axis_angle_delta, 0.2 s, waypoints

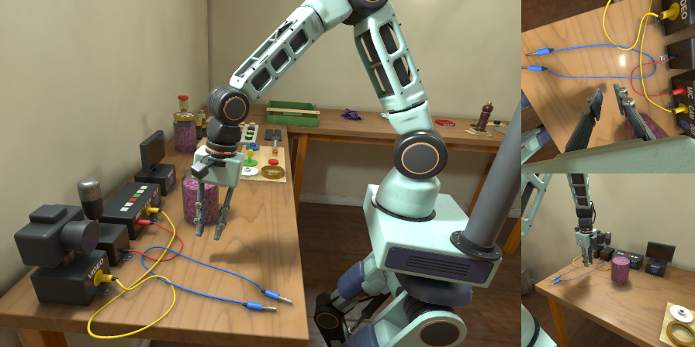R 476 174 90, 12 9 -99, 99 10 12, 28. Base. Camera 278 697 489, 15 -89 -42, -98 -19 6

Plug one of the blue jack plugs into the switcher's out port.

position: -3.4 1.6 -0.1; rotation: 0.00 0.13 0.99 15.4
base: 0.0 0.0 0.0
